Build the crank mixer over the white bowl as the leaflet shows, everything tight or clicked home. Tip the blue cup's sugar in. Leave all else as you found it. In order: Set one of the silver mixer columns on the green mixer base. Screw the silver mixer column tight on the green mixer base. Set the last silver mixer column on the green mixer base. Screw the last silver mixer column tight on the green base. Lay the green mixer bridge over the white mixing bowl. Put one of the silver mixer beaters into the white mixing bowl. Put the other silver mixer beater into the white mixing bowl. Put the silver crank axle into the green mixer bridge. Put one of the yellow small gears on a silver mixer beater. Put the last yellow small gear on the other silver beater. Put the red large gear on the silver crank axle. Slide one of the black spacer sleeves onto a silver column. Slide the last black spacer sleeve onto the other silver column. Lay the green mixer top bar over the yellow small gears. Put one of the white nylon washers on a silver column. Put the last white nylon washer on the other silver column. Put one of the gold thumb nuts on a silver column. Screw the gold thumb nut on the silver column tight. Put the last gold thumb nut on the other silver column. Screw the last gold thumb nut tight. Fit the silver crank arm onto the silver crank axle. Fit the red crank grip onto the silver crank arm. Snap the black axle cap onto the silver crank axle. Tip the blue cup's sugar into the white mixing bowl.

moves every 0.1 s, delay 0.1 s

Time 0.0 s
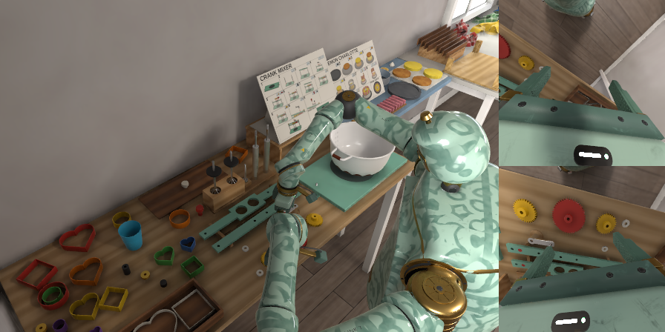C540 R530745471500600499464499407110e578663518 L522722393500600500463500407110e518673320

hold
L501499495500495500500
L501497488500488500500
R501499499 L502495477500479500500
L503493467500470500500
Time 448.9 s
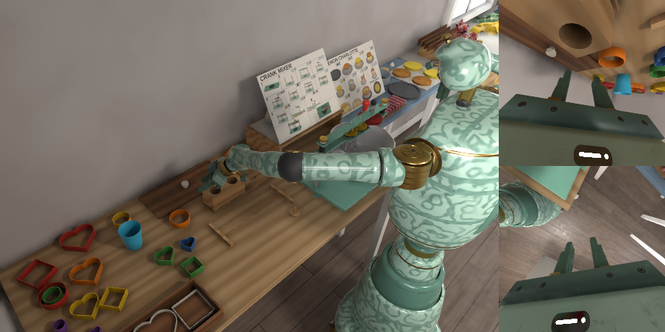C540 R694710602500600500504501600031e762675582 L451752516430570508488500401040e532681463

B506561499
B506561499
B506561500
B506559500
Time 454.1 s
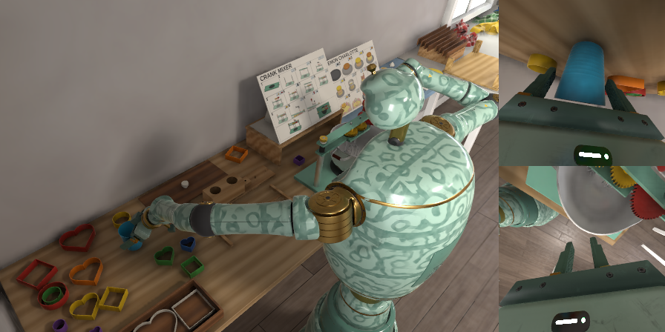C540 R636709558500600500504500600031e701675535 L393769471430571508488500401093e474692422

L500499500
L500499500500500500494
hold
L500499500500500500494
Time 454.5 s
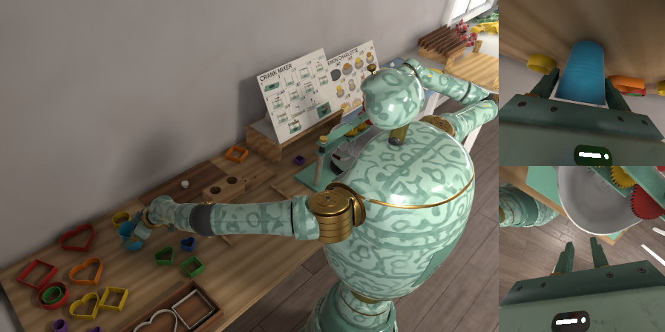C540 R636709558500600500504500600031e701675535 L393768471430571508488500401081e474692422

hold
L501500500500500500494
hold
L500500499
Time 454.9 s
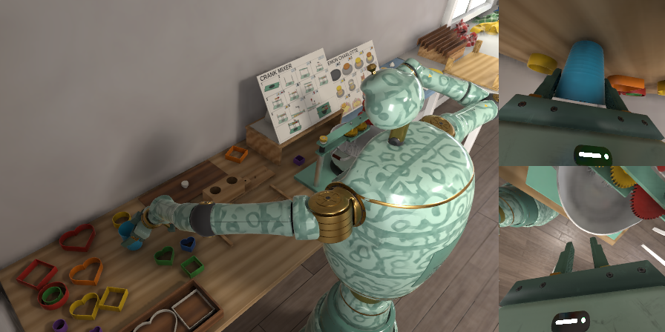C540 R636709558500600500504500600031e701675535 L393768471430571508488500401074e474691422

hold
L500500499500500500494
hold
hold
L500492500
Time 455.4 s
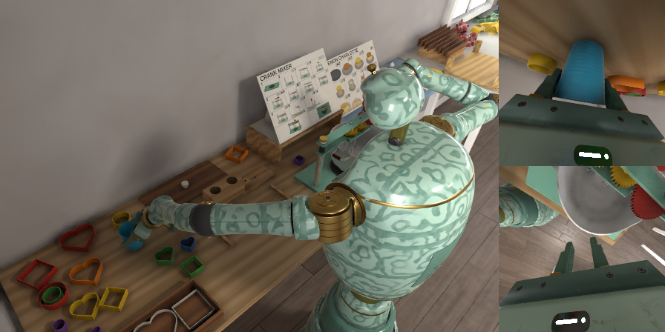C540 R636709558500600500504500600031e701675535 L393768471430571508488500401073e474691422

L500483500
L501474499
L503470496
L510470488
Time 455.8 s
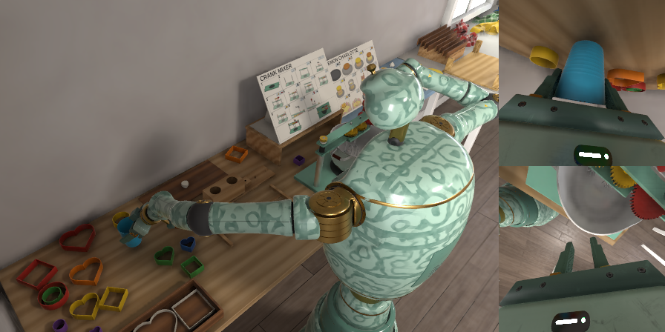C540 R636709558500600500504500600031e701675535 L393763471430571508488500401073e472687419

L518472480
L521475477
L520479477
L515485482
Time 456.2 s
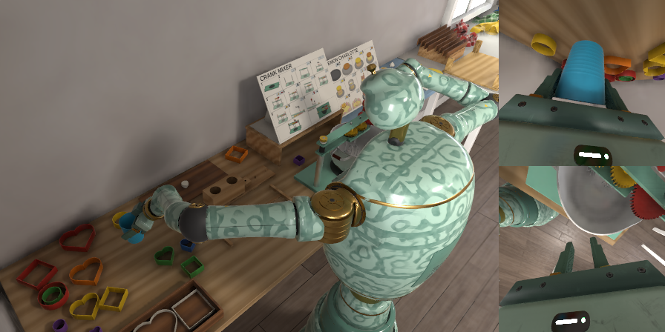C540 R636709558500600500504500600031e701675535 L400750464430570508488500401073e471676404

L510490489
L505495495
hold
hold
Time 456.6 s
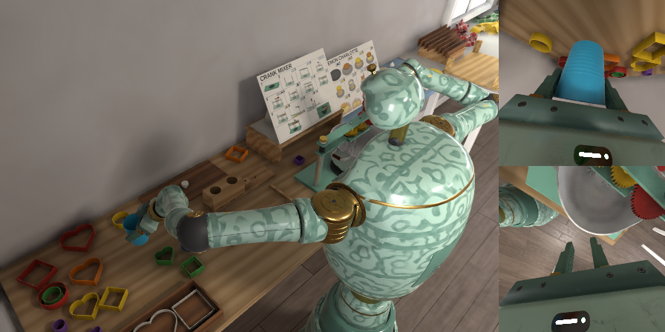C540 R636709558500600500504500600031e701675535 L405745458430571508488500401073e471673396

hold
B500498500
B499494500
B498490500
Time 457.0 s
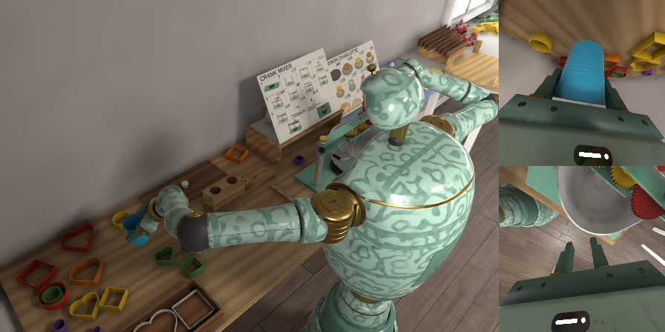C540 R636709558500600500504500600031e702675535 L405745458430571508488500401073e472673396

B497485500
B497480500
B496477500
B495473500
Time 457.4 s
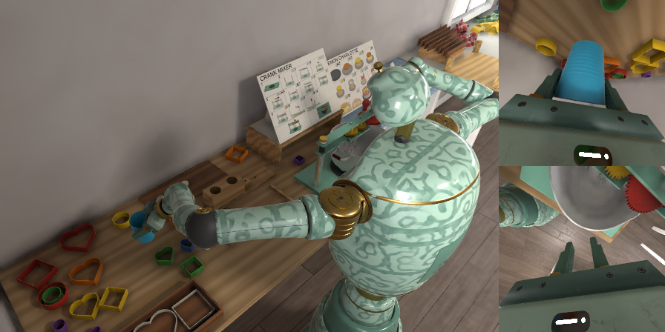C540 R642709562500600500504500600031e707675539 L411745462430571508488500401073e477673399

B495468500
B494464500
B493461500
B493459500
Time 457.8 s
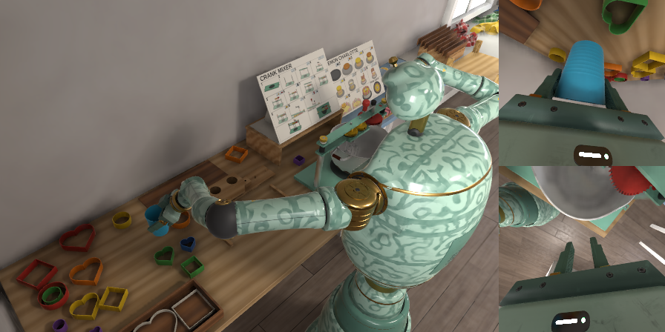C540 R652709568500600500504500600031e719675547 L420745468430571508488500401073e489673407

B492456500
B492453500
B492451499
B491449499
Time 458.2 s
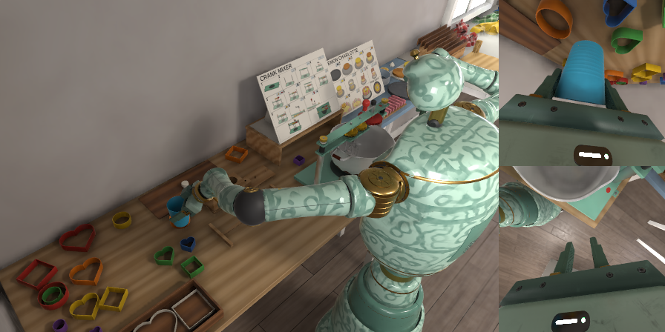C540 R670709580500600500504500600031e735675557 L439745480430571508488500401073e505673418

B491449500
B491448500
B491448500
B491448500
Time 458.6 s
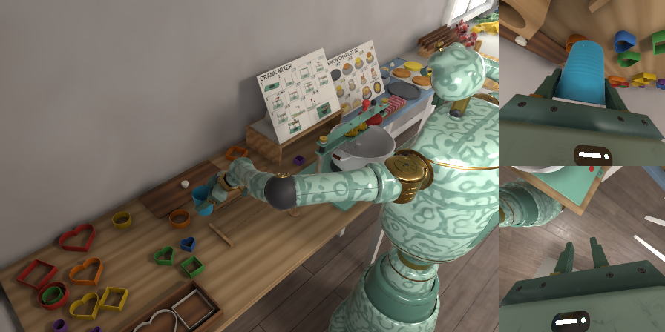C540 R690709593500600500505500600031e755675570 L458745493430571508488500401073e525673431

B491447500
B491448500
B491450500
B492452500
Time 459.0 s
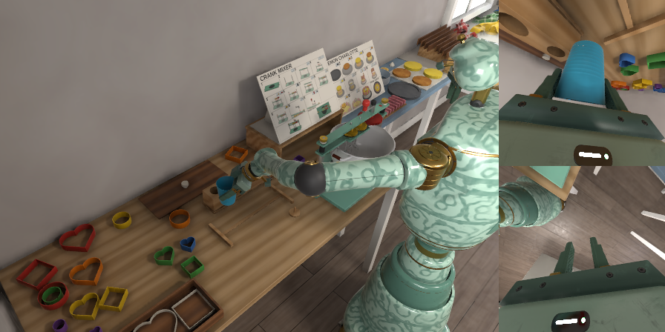C540 R710709606500600500505500600031e775675583 L478745506430571508488500401073e545673443

B492453500
B492455500
B493459499
B493462499
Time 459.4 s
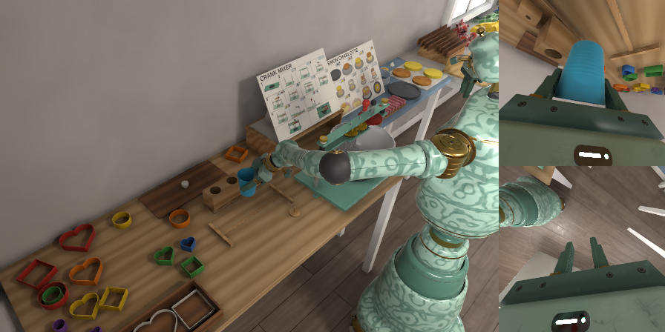C540 R727710617500600500505500600031e793675594 L496745518430571508488500401073e562673455

B494465500
B495468500
B495472500
B496476500
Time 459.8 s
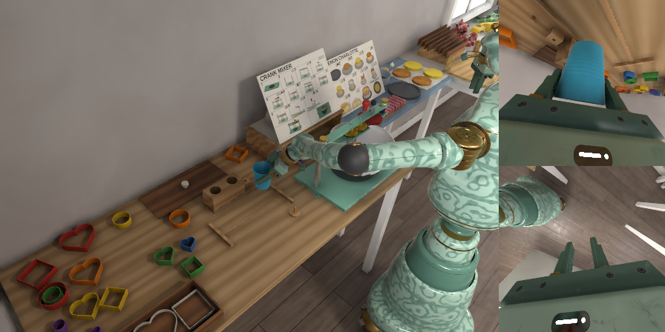C540 R741709626500600500505500600031e806675603 L510745527430571508488500401073e576673464

B497480500
B497485500
B498490500
B499494500
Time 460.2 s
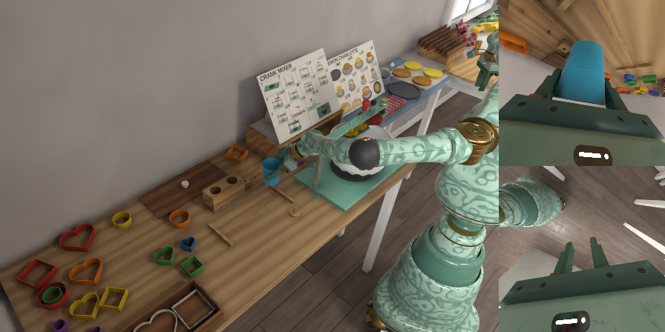C540 R748710631500600500505500600031e814675608 L517745531430571508488500401073e583673469

hold
hold
L500491499
L500480500
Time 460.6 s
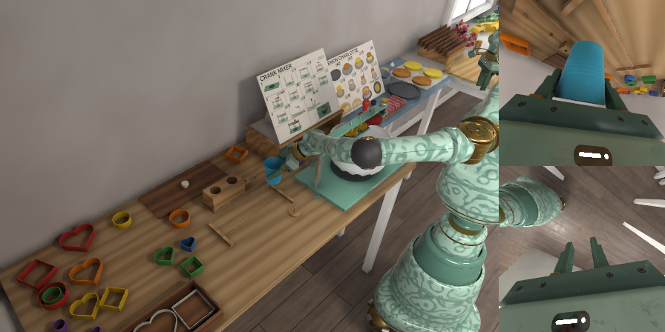C540 R750709632500600500505500600031e815675609 L519745533430571508488500401073e585673470

L500467500
L501457500
L504452501
L510451504
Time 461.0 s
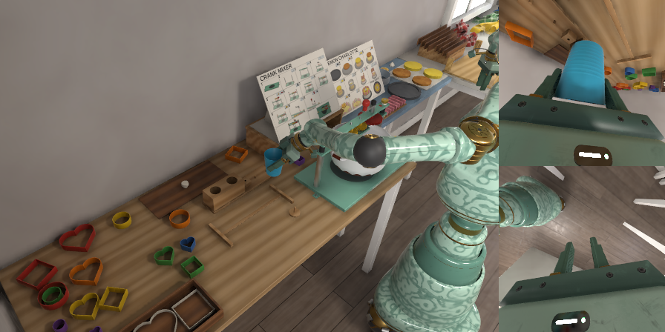C540 R750709632500600500505500600031e815675609 L519734532430571509488500401073e586668466

L521455507500499500500
L531461511
L537465513500499500500
L540467514
